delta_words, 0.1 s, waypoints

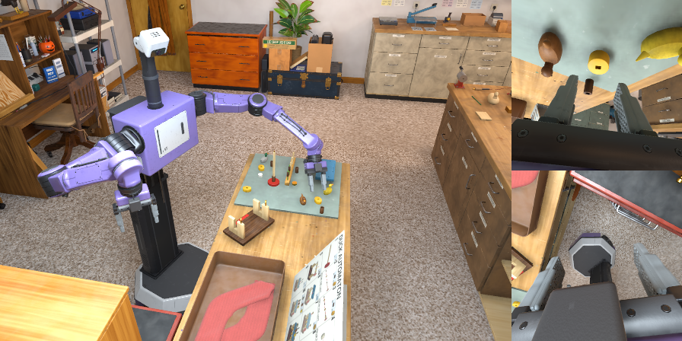R -372 796 900, 0 100 0, -91 0 -40, 94. L 279 1053 1412, 10 81 -58, 98 0 17, 49. Base. Camera 1130, 0 56 83, 100 1 0

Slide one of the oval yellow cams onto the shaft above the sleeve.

R left 1 up 1 L down 20 near 10 tipaway 0
